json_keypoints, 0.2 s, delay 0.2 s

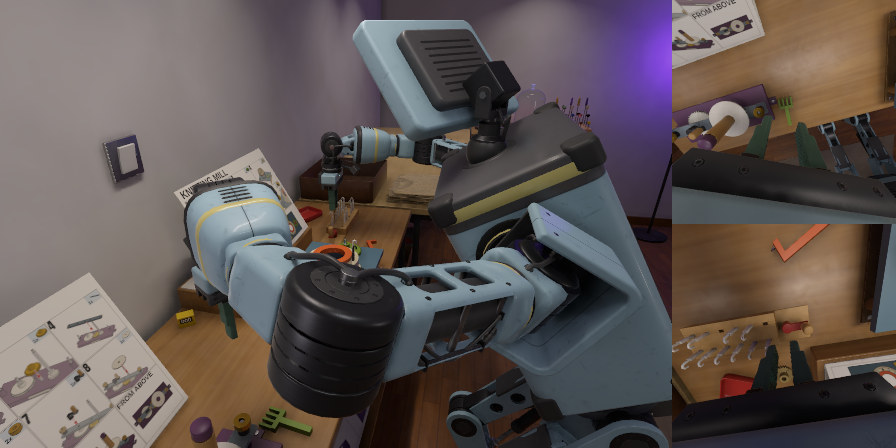R 573 -432 121, 0 1 -100, -7 100 1, 18. L 484 309 211, -1 -1 -100, -49 -87 1, 34. Base. Camera 168 761 620, 29 -86 -41, -95 -30 -4
{"right": {"points": [572.4, -432.9, 240.6, 573.9, -451.0, 120.5, 571.2, -413.2, 120.7]}, "left": {"points": [484.8, 310.2, 330.5, 470.7, 286.1, 210.8, 497.2, 332.8, 210.3]}, "base": [0.0, 0.0, 0.000]}

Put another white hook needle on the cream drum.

{"right": {"points": [590.4, -465.9, 230.1, 591.4, -485.3, 110.2, 590.9, -447.4, 110.0]}, "left": {"points": [484.8, 310.3, 330.6, 470.7, 286.2, 210.8, 497.1, 332.9, 210.4]}, "base": [-0.3, 0.1, 0.000]}
